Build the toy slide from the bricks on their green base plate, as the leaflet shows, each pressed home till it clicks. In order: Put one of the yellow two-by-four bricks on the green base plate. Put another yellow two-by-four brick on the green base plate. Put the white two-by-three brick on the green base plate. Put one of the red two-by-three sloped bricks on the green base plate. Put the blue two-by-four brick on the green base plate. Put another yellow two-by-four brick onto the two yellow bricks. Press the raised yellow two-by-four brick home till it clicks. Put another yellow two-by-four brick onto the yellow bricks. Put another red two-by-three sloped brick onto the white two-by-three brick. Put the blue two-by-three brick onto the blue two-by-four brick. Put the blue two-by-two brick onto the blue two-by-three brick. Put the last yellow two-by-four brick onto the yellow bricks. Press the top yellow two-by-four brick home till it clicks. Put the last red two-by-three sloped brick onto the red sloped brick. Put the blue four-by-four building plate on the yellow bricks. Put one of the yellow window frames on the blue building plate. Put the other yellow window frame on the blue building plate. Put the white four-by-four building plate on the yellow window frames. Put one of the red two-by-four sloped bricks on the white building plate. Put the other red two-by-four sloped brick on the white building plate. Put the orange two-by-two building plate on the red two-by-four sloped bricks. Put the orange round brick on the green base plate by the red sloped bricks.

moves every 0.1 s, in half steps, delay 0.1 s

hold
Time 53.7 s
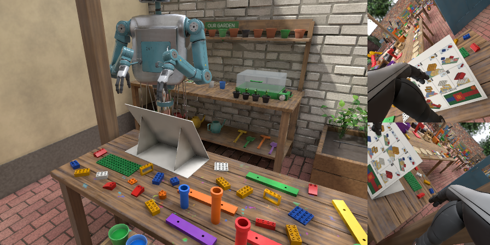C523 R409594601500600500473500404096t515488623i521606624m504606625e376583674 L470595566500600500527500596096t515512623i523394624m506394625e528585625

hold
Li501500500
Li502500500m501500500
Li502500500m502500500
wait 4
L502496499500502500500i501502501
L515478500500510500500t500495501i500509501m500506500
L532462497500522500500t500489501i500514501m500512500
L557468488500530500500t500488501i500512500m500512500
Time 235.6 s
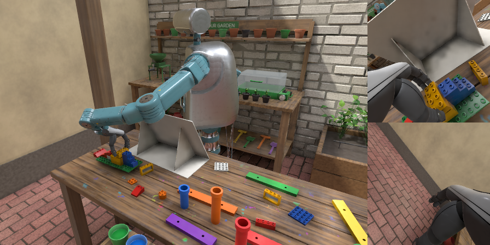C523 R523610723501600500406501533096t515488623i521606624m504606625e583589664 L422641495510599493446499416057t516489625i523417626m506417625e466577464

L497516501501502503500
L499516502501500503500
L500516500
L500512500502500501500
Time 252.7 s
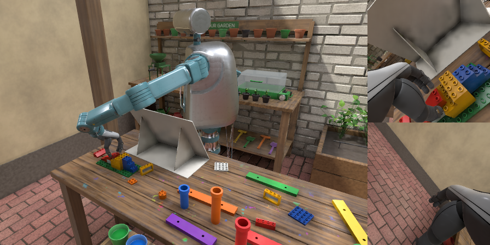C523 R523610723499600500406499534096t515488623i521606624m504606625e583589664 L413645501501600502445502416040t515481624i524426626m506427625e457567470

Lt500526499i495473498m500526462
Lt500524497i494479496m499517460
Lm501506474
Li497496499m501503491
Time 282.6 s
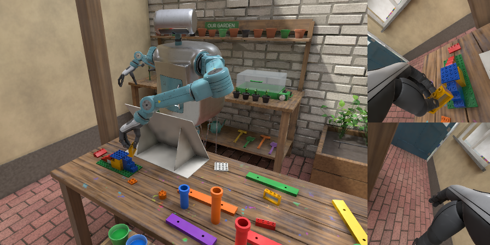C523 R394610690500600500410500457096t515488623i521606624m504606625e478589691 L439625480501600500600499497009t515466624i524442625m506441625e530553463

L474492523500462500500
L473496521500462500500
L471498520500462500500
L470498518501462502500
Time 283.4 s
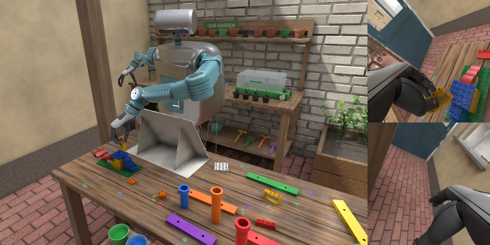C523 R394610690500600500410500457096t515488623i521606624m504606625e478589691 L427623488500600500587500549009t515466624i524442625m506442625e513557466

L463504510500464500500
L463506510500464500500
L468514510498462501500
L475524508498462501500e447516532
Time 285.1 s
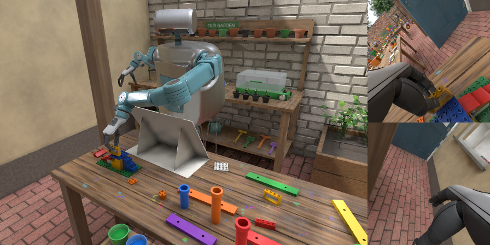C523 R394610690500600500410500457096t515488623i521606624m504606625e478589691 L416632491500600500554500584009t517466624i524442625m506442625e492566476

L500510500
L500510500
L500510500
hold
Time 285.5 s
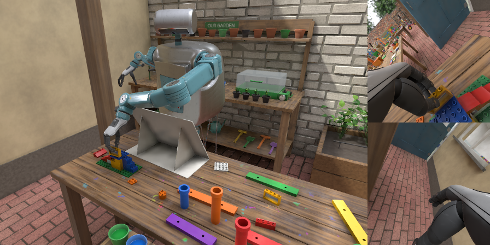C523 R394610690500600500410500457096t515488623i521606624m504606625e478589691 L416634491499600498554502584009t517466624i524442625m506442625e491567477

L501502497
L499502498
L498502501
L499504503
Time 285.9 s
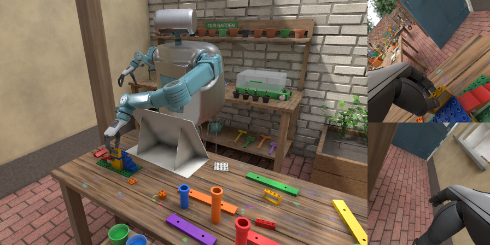C523 R394610690500600500410500457096t515488623i521606624m504606625e478589691 L416635491499600498554502584009t517466624i524442625m506442625e492567477

L501504502
L503508501t504462481m499517491
L501512502
L501516502
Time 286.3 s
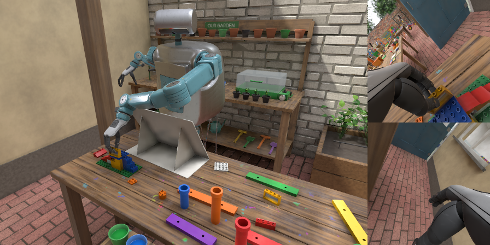C523 R394610690500600500410500457096t515488623i521606624m504606625e478589691 L416635491499600498554502584009t517466624i524441625m506442625e491568477

L503518501
L503518501
L503518501499500498500
hold
hold
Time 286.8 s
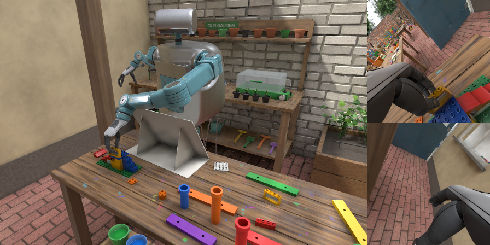C523 R394610690500600500410500457096t515488623i521606624m504606625e478589691 L416635491499600497554503584009t516466624i524441625m506442625e491568477

L503514501
L503510501
L503506501
L503504501
R500500500 L503504501502508499500
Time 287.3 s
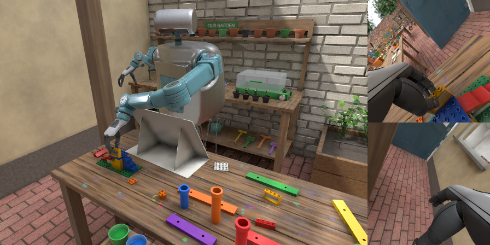C523 R394610690500600500410500457096t515488623i521606624m504606625e478589691 L416635491499600497554503584009t516466624i524441625m506442625e491568477

L503504501500512500500
L502504499500510500500e505492494
hold
L502504499
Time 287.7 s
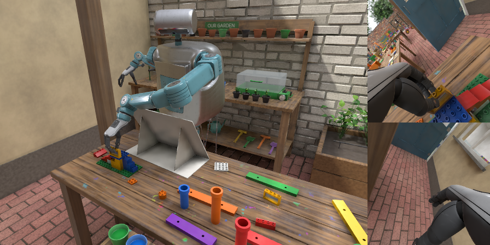C523 R394610690500600500410500457096t515488623i521606624m504606625e478589691 L416635491499600497559503581009t516466624i524441625m506442625e492567476

hold
L502506499
L502508499t503463481
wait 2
L502510499
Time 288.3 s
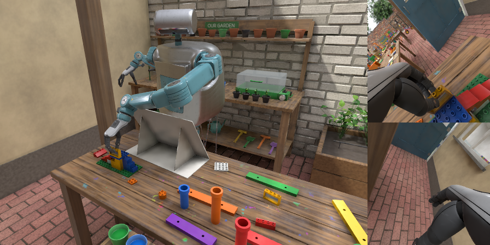C523 R394610690500600500410500457096t515488623i521606624m504606625e478589691 L416635491498600497559503581009t516466624i524441625m506442625e493567476

L502514499
L503516501
L503516501
L502514499
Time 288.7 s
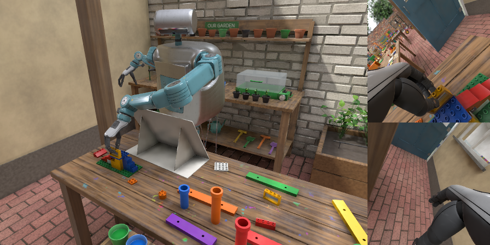C523 R394610690500600500410500457096t515488623i521606624m504606625e478589691 L416636491498600497559503581009t516466624i524441625m506442625e493567476

hold
hold
R497500497 L503516501
R494500495502500499500
hold
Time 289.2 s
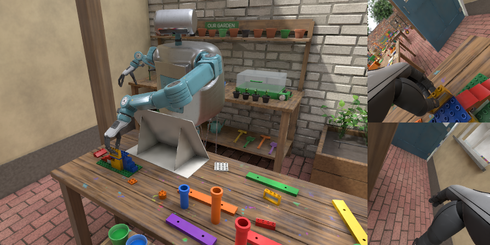C523 R394610690500600500410500457096t515488623i521606624m504606625e478589691 L416636491498600497559503581009t516466624i524441625m506442625e493568476

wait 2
L502516499
L502512499
L502508499
L502504499
L502502499t502471487i497514494m499513493
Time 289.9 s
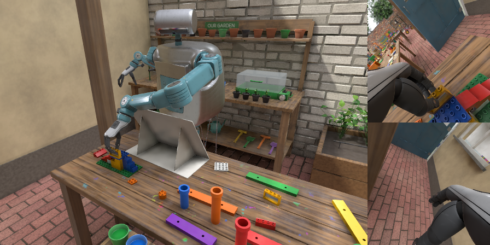C523 R393610690500600500410500457096t515488623i521606624m504606625e478589691 L416636491498600497559503581009t516466624i524441625m506442625e492568476

R500500500 L502502499t500490497i499505498m500505498
Lt500501500i500499500m501500500
L502502499t500501500m500499500
Lt500501500i500499500m500499500
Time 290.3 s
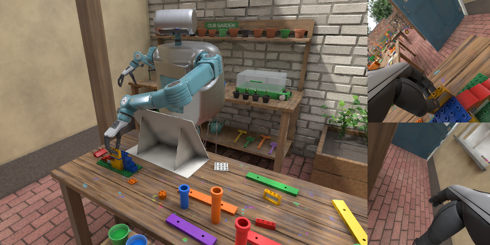C523 R393610690500600500410500457096t515488623i521606624m504606625e478589691 L416636491499600498559503581013t516468624i524440625m507441625e493567476

Lt500502500i500498500m499498500
Lt500505500i500495500m500495500
Lt499505500i500494500m500494500
Lt499503500i500497500
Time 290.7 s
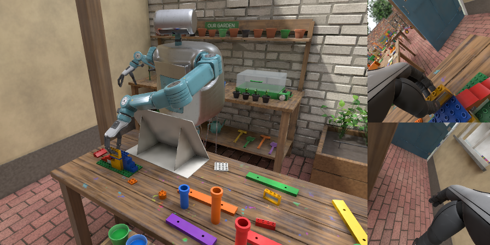C523 R393610690500600500410500457096t515488623i521606624m504606625e478589691 L417636491499600498559503581020t516471624i524436626m506437625e493568476

Lm500498500
L500494500t500499500
L500470500
L508446498
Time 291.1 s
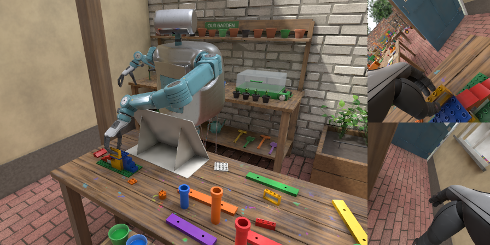C523 R393610690500600500410500457096t515488623i521606624m504606625e478589691 L417635491499600497559503581024t515473624i524434626m506434625e493567476

L538444486500502500500e537462471
L571456473t500503500i500498500m500498500e567464460
L593476464502504499500e589476457
L601490462
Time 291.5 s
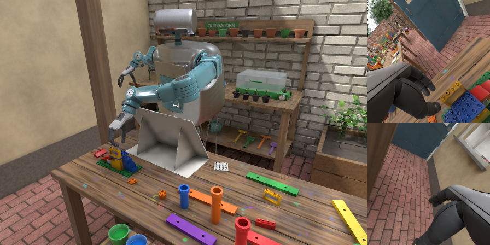C523 R393610690500600500410500457096t515488623i521606624m504606625e478589691 L427625487498600497560503580025t515473624i524433626m506433625e500561471

L605498460501504497500
L603496461
L602492459499502498500e617484486
L602488457500502500500e623480497
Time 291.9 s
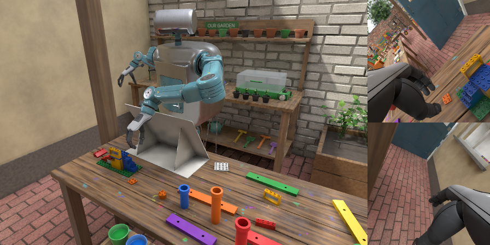C523 R393610690500600500410500457096t515488623i521606624m504606625e478589691 L448624479499600498562502578028t515475624i524432626m506432625e523559464

L601488455502504499500
L601490455
L600492451499502498500
L599494448499502498500
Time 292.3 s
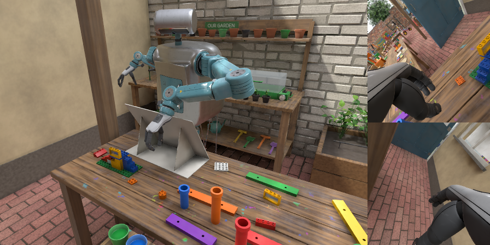C523 R393610690500600500410500457096t515488623i521606624m504606625e478589691 L470621470499600499564502577028t515475624i524432626m506432625e550555465

L598498446500504500500
L597500448
L600506458500502500500
L604514471501502497500e591494576
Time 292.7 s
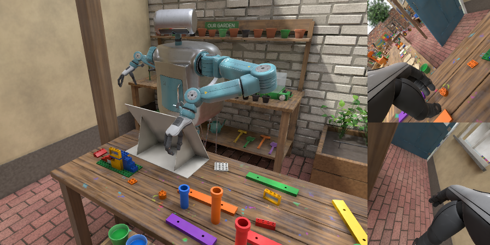C523 R393610690500600500410500457096t515488623i521606624m504606625e478589691 L490621459499600498566502575028t515475624i524432626m506432625e576554477

L609518480e583496583
L608516484500502500500e574492588
L607510481500504500500e563482585
R500502500 L609508474
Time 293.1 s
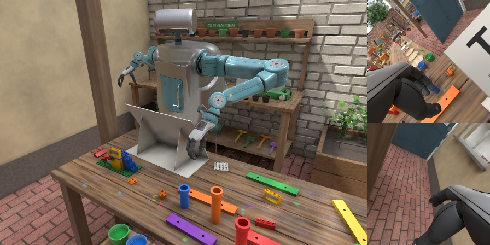C523 R393610690500600500410500457096t515488623i521606624m504606625e478589691 L513624455499600499567502574028t515475624i524432626m506432625e593552494

L606504464502504499500
L606502462e517452541
L605500460499504498500e510456530
L605498460e508470527
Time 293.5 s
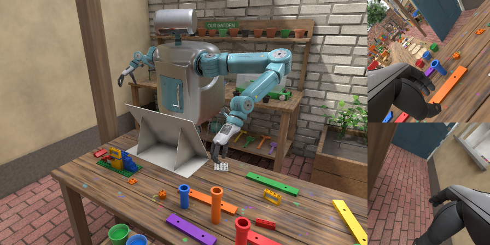C523 R393610690500600500410500457096t515488623i521606624m504606625e478589691 L535625448499600500569501573028t515475624i524432626m506432625e601544507

L605498460499502498500e511500528
L605500460499504498500
L604504463
L602510463500504500500
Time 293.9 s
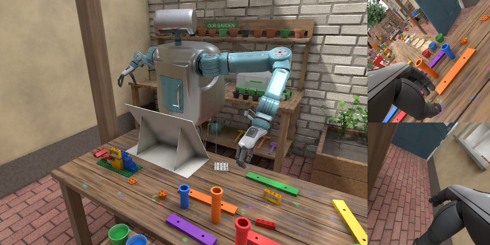C523 R393610690500600500410500457096t515488623i521606624m504606625e478589691 L558624440500600499570500571028t515475624i524432626m506432625e603544513

L598524465500504500500
L588540468500504500500
L565554475499504498500
L543562482
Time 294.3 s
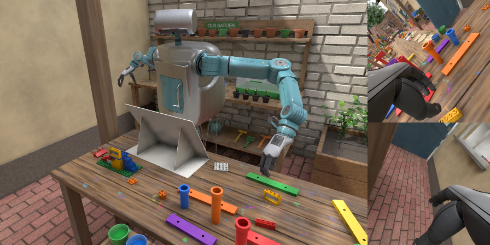C523 R393610690500600500410500457096t515488623i521606624m504606625e478589691 L577631433499600500572501570028t515475624i524432626m506432625e604555514

L522556491499502498500
L508544498
L503526501
L500512500
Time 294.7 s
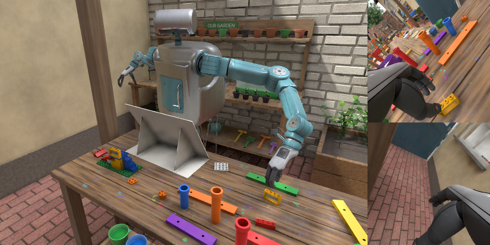C523 R393610690500600500410500457096t515488623i521606624m504606625e478589691 L581641432500600499573501568028t515475624i524432626m506432625e602563511

L500504500
hold
L500500500
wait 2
L500518500502500499500
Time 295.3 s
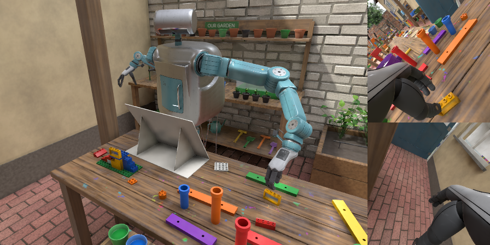C523 R393610690500600500410500457096t515488623i521606624m504606625e478589691 L581642432500600499573501569028t515475624i524432626m506432625e601564510

L498534501
L497542499
L500542500
L500534500
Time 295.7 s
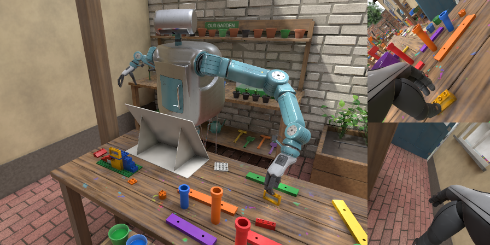C523 R393610690500600500410500457096t515488623i521606624m504606625e478589691 L581649431500600500573500569028t515475624i524432626m506432625e600567509

L500524500
L500512500
hold
hold
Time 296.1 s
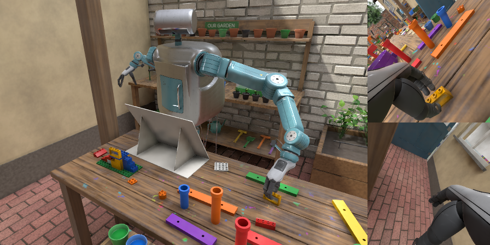C523 R393610690500600500410500457096t515488623i521606624m504606625e478589691 L581653431500600500573500569028t515475624i524432626m506432625e599571508

Lt500497500i500503500m500503500
Lt500494500i500506500m500505500
Lm500505500
Lt500495500i500506500m500505500
Lt500496500i500506500m500505500
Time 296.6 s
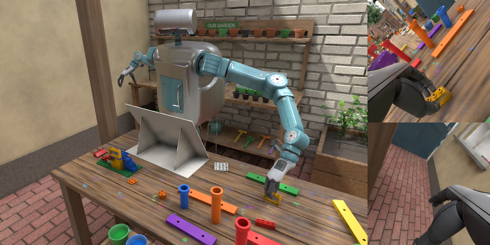C523 R393610690500600500410500457096t515488623i521606624m504606625e478589691 L581653432500600500573500569018t515470624i524438626m506437626e599571508

Lt500496500i500506500m500505500
Lt500501500i500501500m500506500
L500502500t500492498i499505498m500503498
Lt502476491i497511495m500509494
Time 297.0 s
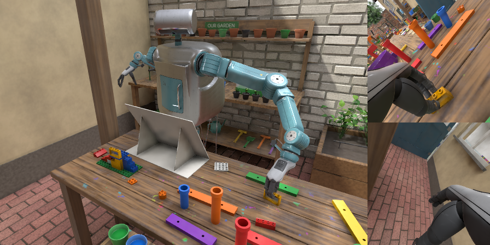C523 R393610690500600500410500457096t515488623i521606624m504606625e478589691 L581653431500600500573500569013t515470625i524441626m506442626e599571508

Lt504463483i496517492m499514491
L500496500500502500500t505462481i496519492m499517491
L498470501500508500500
L496442501500516500500i497520491
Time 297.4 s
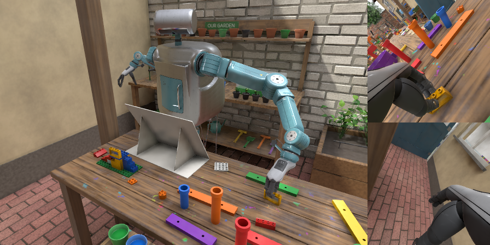C523 R393610690500600500410500457096t515488623i521606624m504606625e478589691 L581653432500600500574500568009t515466624i522442625m508442625e599571508

L487426506500526500500
L476422512500534500500
L461426517502538499500
L448434523502538499500
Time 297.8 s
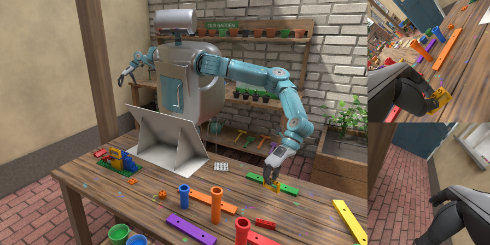C523 R393610690500600500410500457096t515488623i521606624m504606625e478589691 L577637433501600500586500552009t515467624i518443625m508442624e601564509

L437446526501538502500
L430458531501540502500
L425470534501540502500
L423478535502538499500
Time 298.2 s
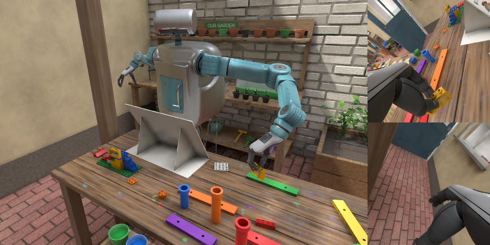C523 R393610690500600500410500457096t515488623i521606624m504606625e478589691 L564627439501600500597500525009t515467624i518443625m508442624e601560509

L421484536502538499500
L419488534501538502500
L419494534501538502500
L421498536501538502500
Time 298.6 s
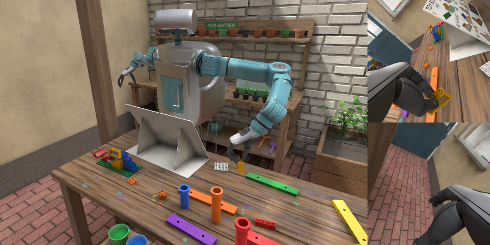C523 R393610690500600500410500457096t515488623i521606624m504606625e478589691 L547623446500600500600500498009t515467624i518443625m508442624e600558505

L421500536500540500500
L419498536500538500500
L419500536500538500500t505463481i501520491m497517491
L419500536501538502500
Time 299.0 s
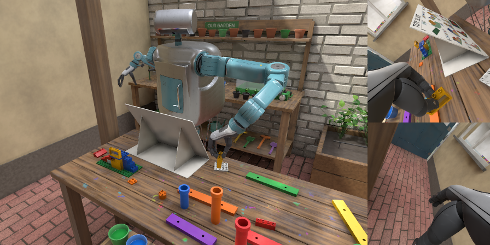C523 R393610690500600500410500457096t515488623i521606624m504606625e478589691 L530623454501600500595499470009t514467624i518443625m508442624e596556497

L419500536503538501500
L419500536502538499500
L421500536500538500500
L421500536501538502500
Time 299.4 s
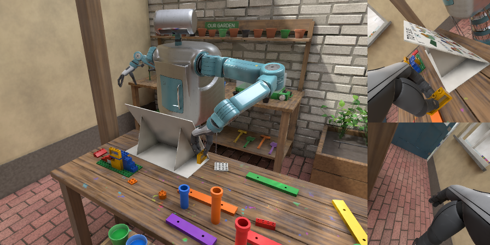C523 R393610690500600501410501457096t515488623i521606624m504606625e478589691 L513623461501600500583499445009t514467624i518443625m508443624e587555486

L419500536501538502500
L419500536500538500500
L419498536500538500500
L419500536500538500500e411488453
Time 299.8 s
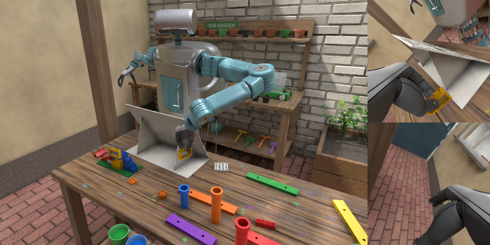C523 R393610690500600501410501457096t515488623i521606624m504606625e478589691 L496623469501600500565499424009t514467624i518443625m508443624e573554475

L419500534501538502500e403488458
L420498534501538502500e401488465
L421500536500538500500
L421500536500538500500t504462481i502520491m497518491
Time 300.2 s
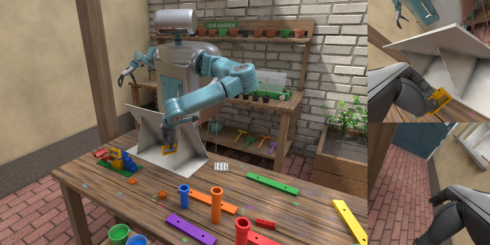C523 R393610690500600501410501457096t515488623i521606624m504606625e478589691 L479623476501600500541500409009t514467624i518443625m508443624e553551466

L419500536500538500500
L419500536501538502500i502521490m498516492
L419500536499538503500t504462480i503523489m501512494
L419500536498538501500i501521490m502510495e387502513
